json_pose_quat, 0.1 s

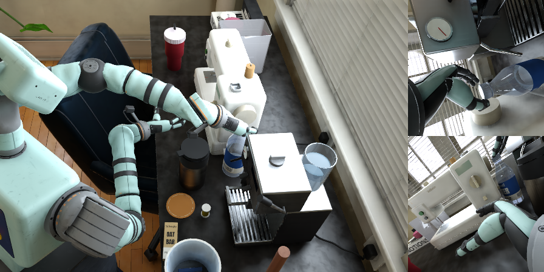R 585 6 119, 92 35 -19, 36 -93 0, 81, tips 13 -10 103, 18 89 104, 3 90 105. L 606 -260 232, 75 11 -65, -14 99 0, 44, tips 13 -12 104, 18 -68 105, 4 -69 105. Camera -102 -584 1082, 54 35 -77, 62 -78 8
{"right": {"position": [0.585, 0.006, 0.119], "rotation": [0.116, -0.759, -0.139, -0.626], "gripper": 0.081, "thumb": [0.013, -0.010, 0.103], "index": [0.018, 0.089, 0.104], "middle": [0.003, 0.090, 0.105]}, "left": {"position": [0.606, -0.260, 0.232], "rotation": [0.419, -0.064, 0.905, 0.031], "gripper": 0.044, "thumb": [0.013, -0.012, 0.104], "index": [0.018, -0.068, 0.105], "middle": [0.004, -0.069, 0.105]}}

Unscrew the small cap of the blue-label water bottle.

{"right": {"position": [0.585, 0.007, 0.119]}, "left": {"position": [0.611, -0.260, 0.222], "rotation": [0.421, -0.064, 0.904, 0.030], "gripper": 0.047, "thumb": [0.013, -0.010, 0.104], "index": [0.018, -0.069, 0.105], "middle": [0.004, -0.070, 0.105]}}
